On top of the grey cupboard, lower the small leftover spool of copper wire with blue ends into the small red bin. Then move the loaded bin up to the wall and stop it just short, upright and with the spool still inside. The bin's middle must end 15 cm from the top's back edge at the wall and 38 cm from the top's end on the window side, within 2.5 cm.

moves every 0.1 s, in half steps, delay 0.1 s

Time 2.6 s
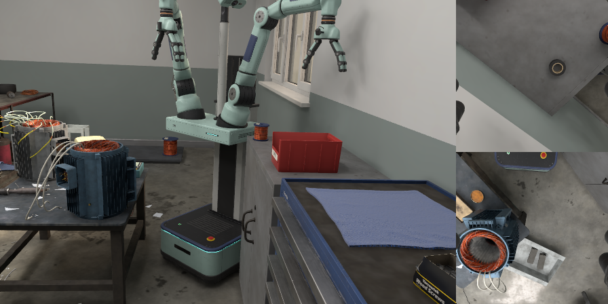C515 R428506708500600500576500435152t500408677i515590678m485590678e424459795 L607509678500600500424500565152t500592677i515409678m485409678e546456740

hold
L492506507501504503500t500496500i500504500m500504500
L478518516502512505500t500493500i500508500m500508500
L462532525501522507500t500490500i500510500m500510500
L449544537502528510500t500489500i500510500m500510500
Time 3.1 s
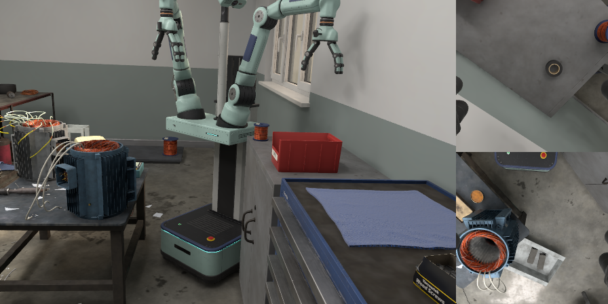C515 R428506708500600500576500435152t500408677i515590678m485590678e424459795 L604511680498600501428498570149t500587677i515415678m485416678e545456741

L442552542502532513500t500491500i500510500m500510500
L439554543503534515500t500493500i500511500m500511500
L437556542503536515500t500494500i500511500m500511500
L438558540503536515500t500494500i500504500m500504500
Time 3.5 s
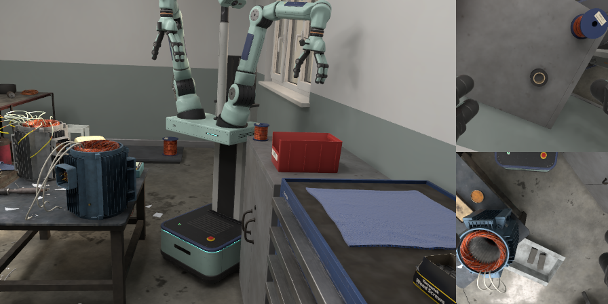C515 R428506708500600500576500435152t500408677i515590678m485590678e424459794 L592522689489599504448491585125t500576677i515428678m485428678e541454751

L440560541503534515500t500493500i500504500m500504500
L443562540504534514500i500499500m500499500
L444564538504536514500t500496501i500508500m500508500
L446566537503536515500t500503500i500501500m500501500e496500516
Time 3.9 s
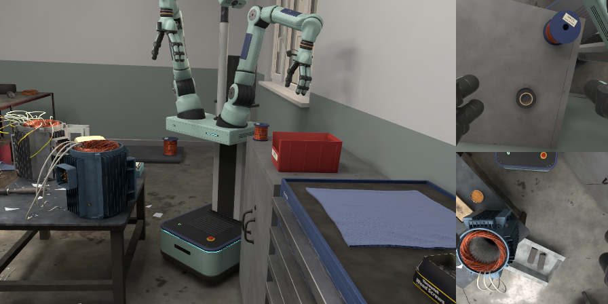C515 R428506708500600500576500435152t500408677i515590678m485590678e424459794 L579536697481598510473485595113t500568677i515432678m485432678e539453759

L446568537503534515500t500500499i500502500m500502500
L447568536503534515500t500498499i500502500m500502500
L448570534504534514500t500484500i500512500m500512500
L452572531502534513500t500499500i500500499m500500499
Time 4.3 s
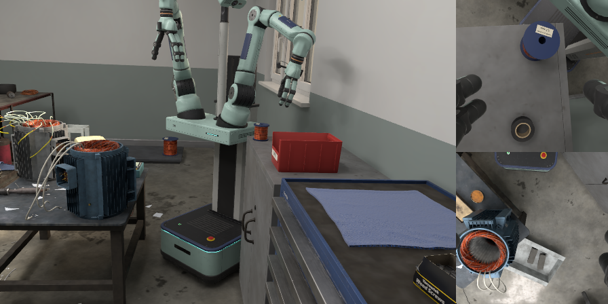C515 R428506708500600500576500435152t500408677i515590678m485590678e424459794 L567550705474595518500481598108t500567677i515436678m485436678e539454762

L456576529501534514500t500501500i500497500m500497500
L458576528501534514500
L465570524502530513500i500497500m500497500
L472556519502526510500
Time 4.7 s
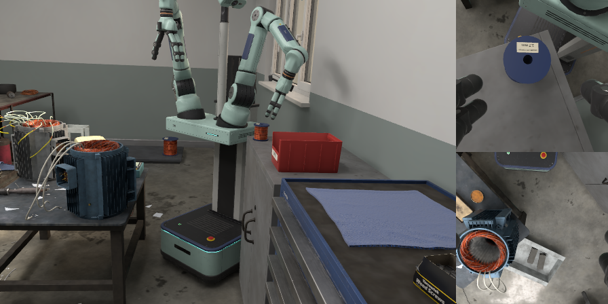C515 R428506708500600500576500435152t500408677i515590678m485590678e424459795 L558566711470592527526480594107t500566677i515436678m485436678e543454759

L482536513502516505500
L493516505
hold
L500498500
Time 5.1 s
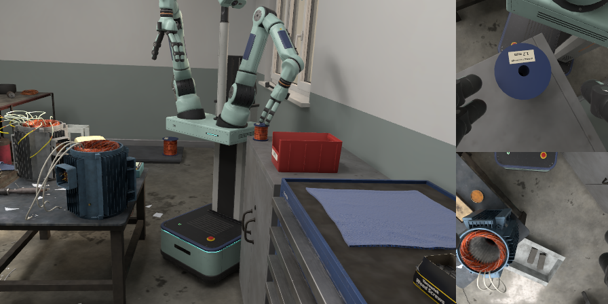C515 R428506708500600500576500435152t500408677i515590678m485590678e424459795 L555573714470590531536480591107t500566677i515436678m485436678e545455754

hold
hold
L497502501t500498500
L491518500t500494500i500504500m500504500
L484536501499502502500t500491500i500507500m500507500
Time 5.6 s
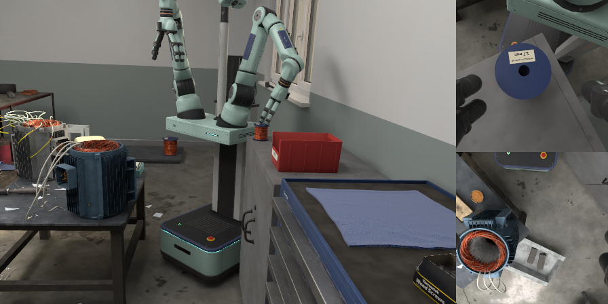C515 R428506708500600500576500435152t500408677i515590678m485590678e424459795 L555573714470590531536480591107t500566677i515436678m485436678e545455755

L478550504t500489500i500510500m500510500
L474558507i500511500m500511500
L477552508t500495500i500512500m500512500
L483540507t500497500i500512500m500512500
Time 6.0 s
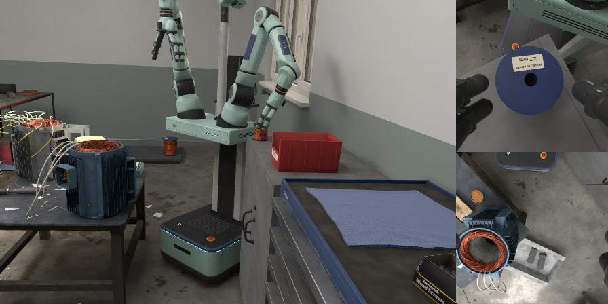C515 R428506708500600500576500435152t500408677i515590678m485590678e424459795 L550583714469590531537481591087t500555677i515445678m485445678e547455748

L488528505t500496500i500512500m500512500
L492518503t500493500i500512500m500512500
L496508503t500491500i500512500m500512500
Lt500497500i500501500m500501500
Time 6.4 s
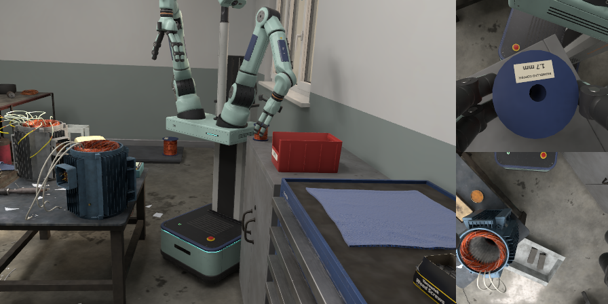C515 R428506708500600500576500435152t500408677i515590678m485590678e424459795 L547590715469590531537481591069t500551677i515459678m485459678e549456744

Lt500485498i500507498m500509498
Lt500473494i500517495m500519495
Lt500467491i500523493m500525493
Lt500470492
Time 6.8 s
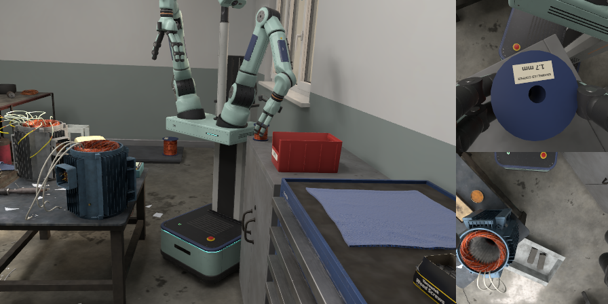C515 R428506708500600500576500435152t500408677i515590678m485590678e424459795 L547590716469590531537481591062t500546676i515462678m485460678e549456744

Lt500471493i500530492m500531492
Lm500532491
hold
hold
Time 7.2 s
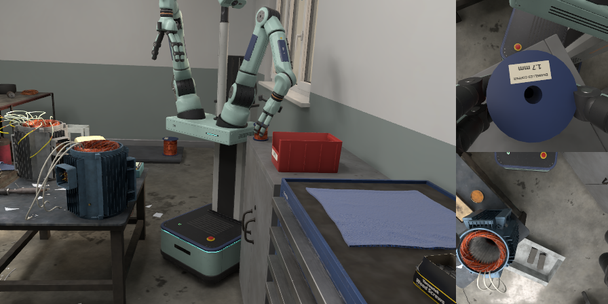C515 R428506708500600500576500435152t500408677i515590678m485590678e424459795 L547590716469590530537482591057t500541674i515462678m485461678e549456745

hold
L500484500
L498462499
L499432497e478490554
L501406494501498498500
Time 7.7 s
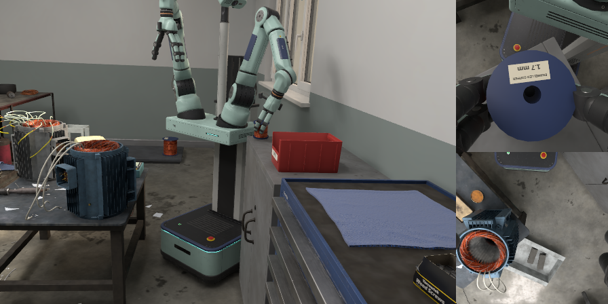C515 R428506708500600500576500435152t500408677i515590678m485590678e424459794 L547585715469590530537482591056t500540675i515462679m485462678e548456748

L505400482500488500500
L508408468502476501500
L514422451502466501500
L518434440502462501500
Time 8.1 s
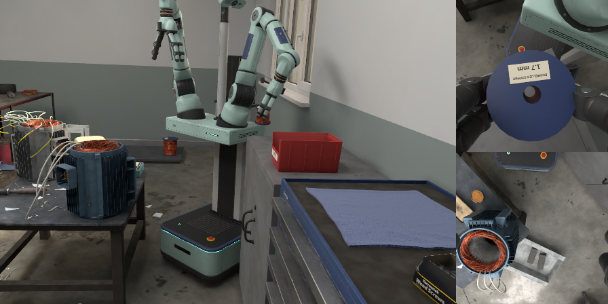C515 R428506708500600500576500435152t500408677i515590678m485590678e424459794 L548566711467591527525481595056t500540675i515462679m485462678e543454761

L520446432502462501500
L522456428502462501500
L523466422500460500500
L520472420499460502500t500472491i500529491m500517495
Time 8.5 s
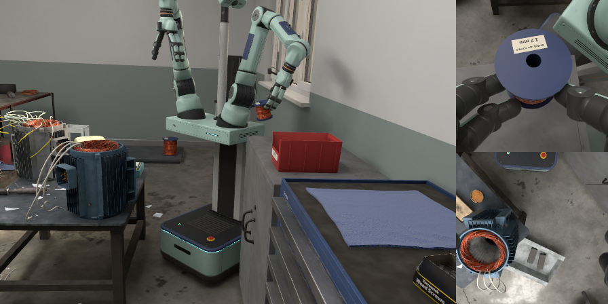C515 R428506708500600500576500435152t500408677i515590678m485590678e424459795 L553555696460590517498480598019t500523672i515478674m485484672e544454756

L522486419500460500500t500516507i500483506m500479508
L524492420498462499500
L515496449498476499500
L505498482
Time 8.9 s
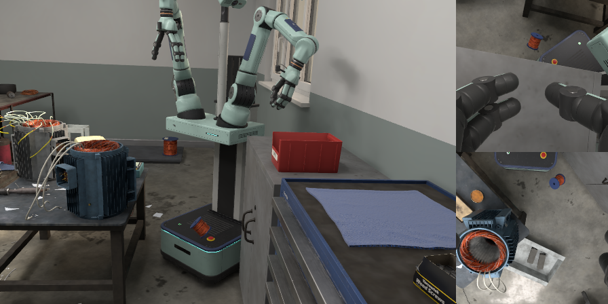C515 R428506708500600500576500435152t500408677i515590678m485590678e424459795 L557552679457590506471480594035t500530676i515473677m485472678e546455747

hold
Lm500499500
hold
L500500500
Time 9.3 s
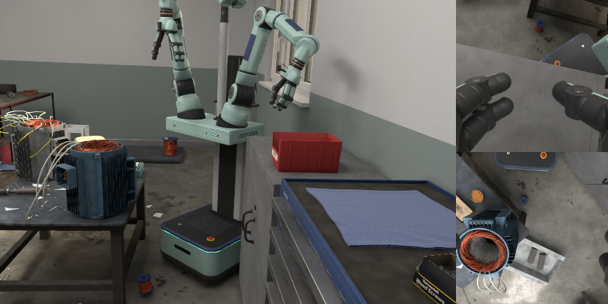C515 R428506708500600500576500435152t500408677i515590678m485590678e424459795 L557552678457590505470481593044t500534677i515468678m485467678e546455746

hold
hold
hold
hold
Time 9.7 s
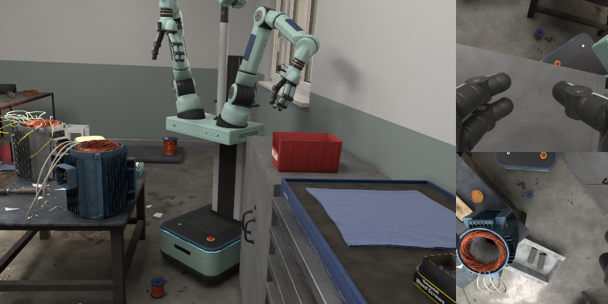C515 R428506708500600500576500435152t500408677i515590678m485590678e424459795 L557551678457590505470481593044t500534677i515468678m485467678e546455746

hold
R498518499503496499500t500501500i500499500m500499500 L504478502500494496500t500501500i500499500
R499542497503490499500t500505500i500495500m500495500 L509456505497488492500t500504500i500495500m500496500
R497568496505482498500t500508500i500492500m500492500 L512436507495484488500t500508500i500492500m500493500
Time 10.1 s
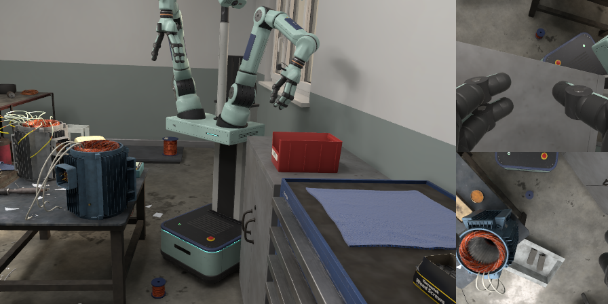C515 R428509708500600501577501436152t500409677i515590678m485590678e424459794 L558549678459591503467482593044t500534677i515468678m485467678e546455747

R495586497507478499500t500510500i500490500m500490500 L514428507496480486500t500510500i500489500m500490500
R497602494510476498500t500510500i500490500m500490500 L516424504497478485500t500511500i500488500m500488500
R497608492510474498500t500509500i500490500m500490500 L516424504497480485500t500512500i500488500m500488500
R495610493508472497500t500507499i500490499m500490499 L515422506497480485500t500512500i500488500m500488500
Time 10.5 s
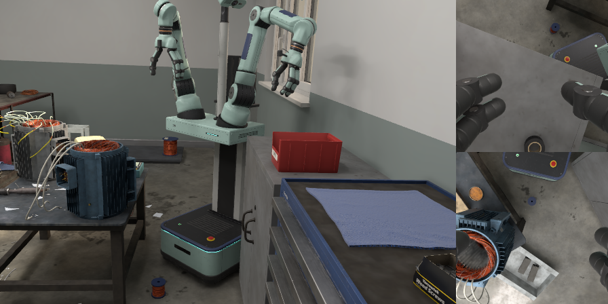C515 R427528707500600508586504450133t500421677i515577679m485577679e422460792 L562534679469595495452489587067t500546677i515456678m485456679e541454758

R497610494508472497500t500506499i500490499m500490499 L515422506497480485500t500512500i500488500m500488500
R497610494508472497500t500506500i500496500m500496500 L515424506497480485500t500512500i500488500m500488500e470498523
R497610492508472497500t500507500i500496500m500496500 L515426506497480485500t500511500i500488500m500488500
R496610491507472499500t500499501i500496501m500496501 L515424506497480485500
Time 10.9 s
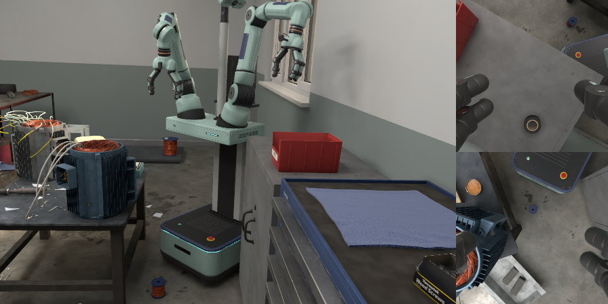C515 R427552706500599515595505469116t500429677i515568678m485568678e419464784 L565517680481598488439498579096t500560677i515442678m485442679e536453765

R495610493509474500500t500509502i500487501m500487501 L515424506497480485500m500495499
R497610494510474498500t500499500i500499500m500499500e502534445 L516424504497478485500
R497612494508472497500t500503499 L516424504497478485500
R497612494508472497500 L515424506495480484500
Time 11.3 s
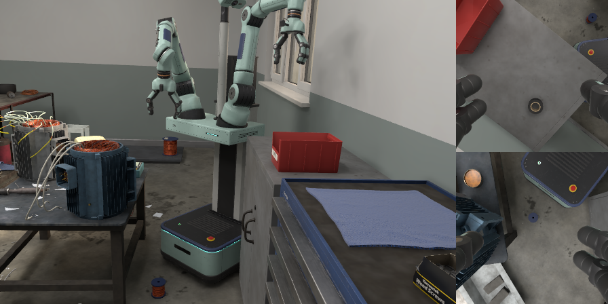C515 R426575704497598522599506489105t500433678i515561679m485561679e419471772 L569501681495599484427507568107t500565677i515436678m485436678e531453768

R497610494507472499500t500501499 L515426506495480484500
R497610494507472499500t500501500 L515426506497480485500
R497610492508474497500 L516426504496480486500
R497610492510474498500 L514436503498482487500e483498480
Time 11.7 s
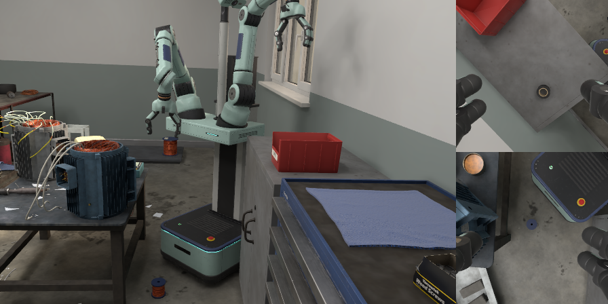C515 R425599703493596527599505510108t500434677i515564678m485564678e418482759 L573485682508598481419518556107t500565677i515435678m485435678e527453767

R497610494507472499500 L510448503497486489500
R497612494507472499500 L506472501499492493500
R497610494508474497500
R499610493508476497500 L500500500
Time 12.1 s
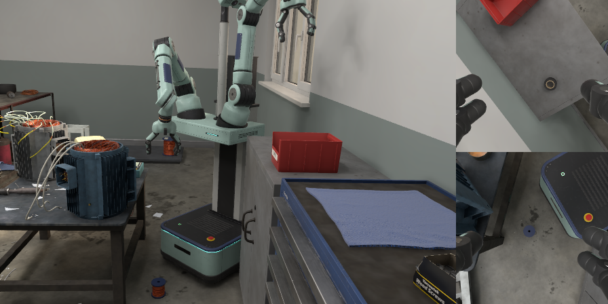C515 R424623702488594533595502530108t500434677i515564678m485564678e419497746 L575476683516597480416524549107t500565677i515435678m485435678e525452764

R497612492504480500500
R496612495502488501500
R494610495
R496610495498500499500
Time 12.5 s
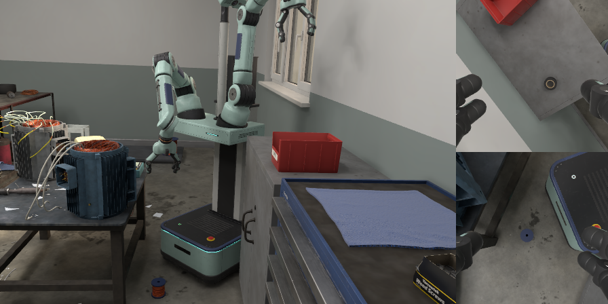C515 R423647701484592535591500541108t500434677i515565678m485565678e421515736 L575476683516597480416524549107t500565677i515435678m485435678e525452764

R497610494 L500500500
R497610494
R497610494
R497606494
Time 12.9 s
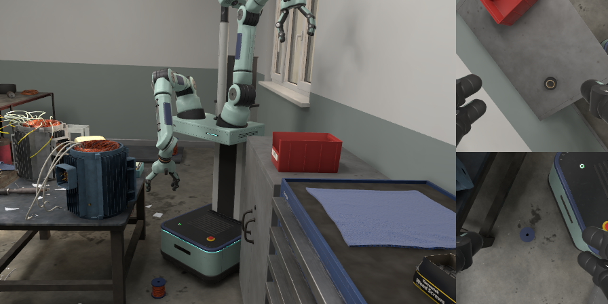C515 R423670699485592535591499541108t500434677i515565678m485565678e421535730 L575476683516597480416524549107t500565677i515435678m485435678e525452764

R494600495
R496580495
R497558496
R497530496
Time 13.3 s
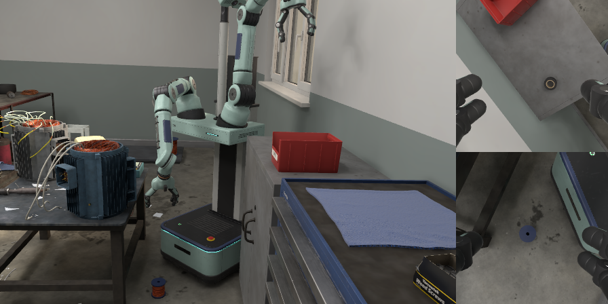C515 R422689698485592535591499541108t500434677i515565678m485565678e422555729 L575476683516597480416524549107t500565677i515435678m485435678e525452764

hold
hold
hold
hold
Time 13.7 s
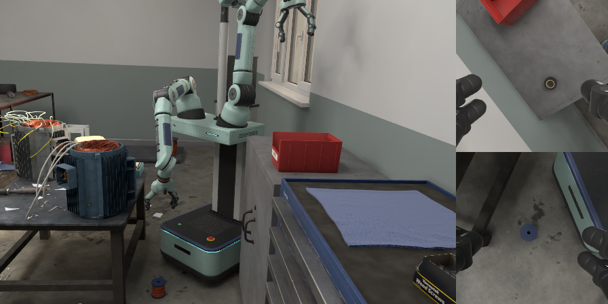C515 R422692698485593535591500541108t500434677i515565678m485565678e422558729 L575476683516597480416524549107t500565677i515435678m485435678e525452764

R500500500
R500504500 L500502500
R500510500e507506499 L500508500e500510500
R500516500e505514498 L500516500e500518500
R502522501e503520499 L500524500e500526500
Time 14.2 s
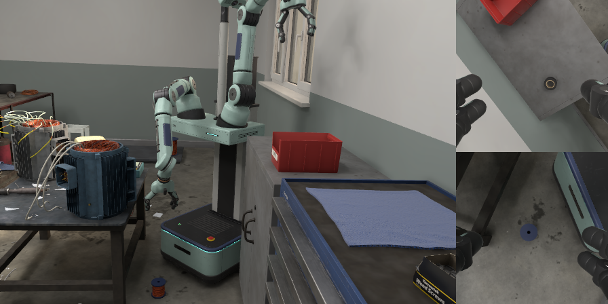C515 R422693698485593534591500541108t500434677i515565678m485565678e423559729 L575477683516597480416524549107t500565677i515435678m485435678e525453764

R500528500e500526500 L500528500e500530500
R500536500e500534500 L499534502e500538500
R500542500e498542499 L500540500e500542500
R500546500e500546500 L500548500e499544502
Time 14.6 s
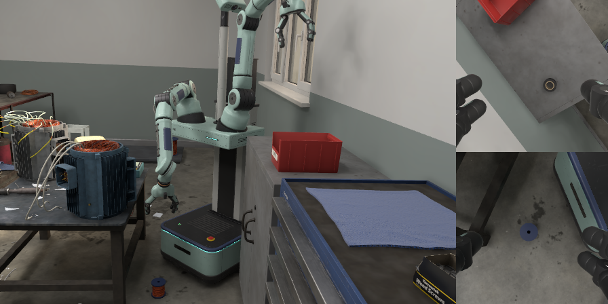C515 R422699698485593534591500541108t500434677i515565678m485565678e423565729 L575483683516597480416524549107t500565677i515435678m485435678e525459764

R500552500e500552500 L500552500e497544505
R500552500e500552500 L499552502e497544505
R500548500e500548500 L499548502e498544504
R500542500e500540500 L500542500e500544500
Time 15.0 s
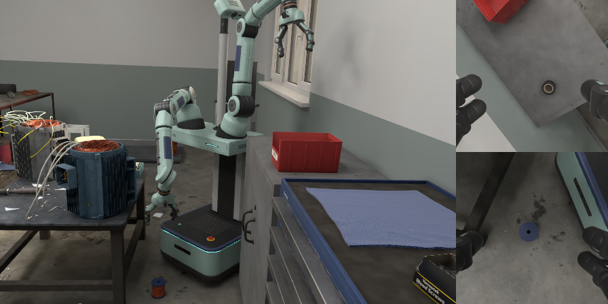C515 R422710698485593535591500541108t500434677i515565678m485565678e423576729 L575494683516597480416524549107t500565677i515435678m485435678e524468765

R500540500e500540500 L500540500e501542498
R500540500e500540500 L500540500e500542500
R500542500e500542500 L500542500e499542502
R500542500e500540500 L500540500e500542500
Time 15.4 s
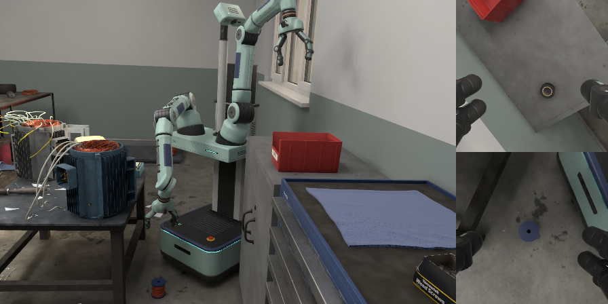C515 R422719698485593534591500541108t500434677i515565678m485565678e424585729 L575503683516597480416524549107t500565677i515435678m485435678e524477765

R500542500e500542500 L500542500e500542500
R500540500e500540500 L499542502e500542500
R500540500e500540500 L499540502e500542500
R500542500e500542500 L500542500e500542500
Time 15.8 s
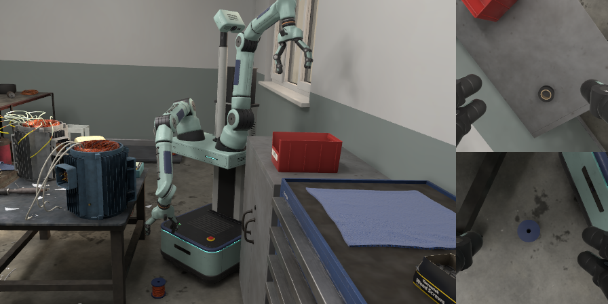C515 R422728698485593534591500541108t500434677i515565678m485565678e424594729 L575512683516597480416524549107t500565677i515435678m485435678e524486765

R500544500e500542500 L500542500e500542500
R500542500e500540500 L500542500e500542500
R500540500e500538500 L500540500e500542500
R500540500e498538499 L500540500e500542500
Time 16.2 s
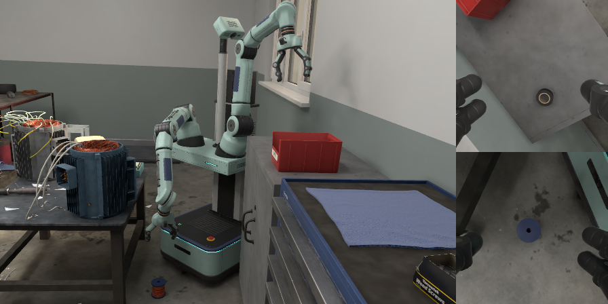C515 R422737698485593534591500541108t500434677i515565678m485565678e424603729 L575521683516597480416524549107t500565677i515435678m485435678e524495765

R500540500e498540499 L500540500e500542500
R498544499e500544500 L500544500e499542502
R500544500e500542500 L500544500e499542502
R499542502e500540500 L500540500e500542500
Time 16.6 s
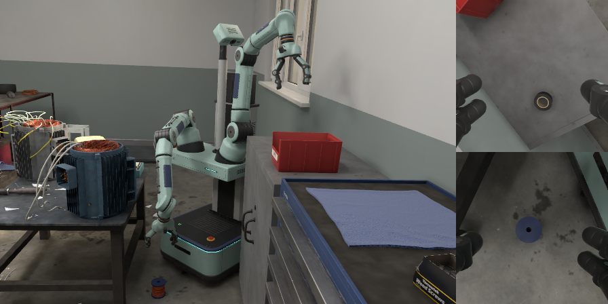C515 R422746698485593534591500541108t500434677i515565678m485565678e424611729 L575530683516597480416524549107t500565677i515435678m485435678e524504765

R500538500e500538500 L499538502e500542500
R500538500e500538500 L499540502e500542500
R500542500e500542500 L500542500e500542500
R500542500e500542500 L500542500e500542500
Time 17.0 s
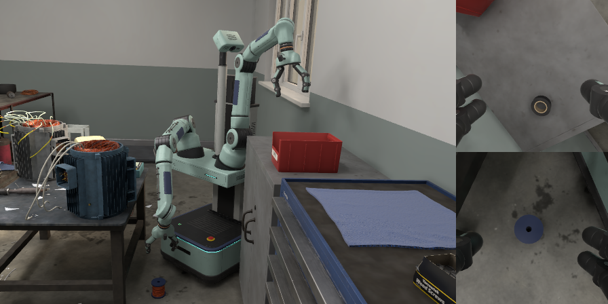C515 R422754698485593534591500541108t500434677i515565678m485565678e424620729 L575538683516597480416524549107t500565677i515435678m485435678e524513765

R500544500e500544500 L500542500e500542500
R500540500e500540500 L500540500e500542500
R500542500e500540500 L500540500e500542500
R500542500e500540500 L500542500e500542500
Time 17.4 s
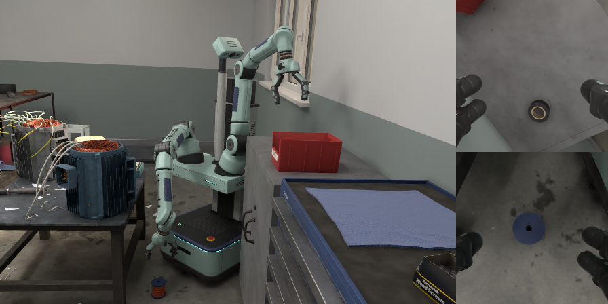C515 R422763698485593535591500541108t500434677i515565678m485565678e424629729 L575547683516597480416524549107t500565677i515435678m485435678e524522765

R500542500e498542499 L500542500e500542500
R500540500e498540499 L500540500e500542500
R500540500e500540500 L500540500e500542500
R500542500e500540500 L500542500e500542500
